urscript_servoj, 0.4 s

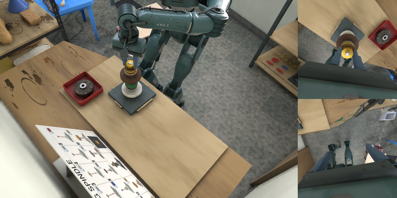R joints 121 51 -95 116 -64 99 -114, 369 -194 261, 0 0 -100, 0 -100 0, 110. L joints 104 26 -91 66 100 -100 -117, 563 165 225, 0 0 -100, 36 -93 0, 33. Torso joints 392. Base. Camera 975 597 857, -44 -35 -83, -66 75 3
servoj([2.1167, 0.8859, -1.6623, 2.0185, -1.1144, 1.7194, -1.9904]) # right
rq_move(0) # right
servoj([1.8205, 0.4477, -1.5884, 1.1561, 1.7441, -1.7444, -2.0471]) # left
rq_move(179) # left
set_torso([0.392])
set_base([0.000, 0.000, 0.0000])

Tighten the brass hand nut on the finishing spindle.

servoj([1.8209, 0.4478, -1.5894, 1.1558, 1.7449, -1.7438, -2.0341]) # left
rq_move(156) # left
set_base([0.000, 0.000, 0.0004])
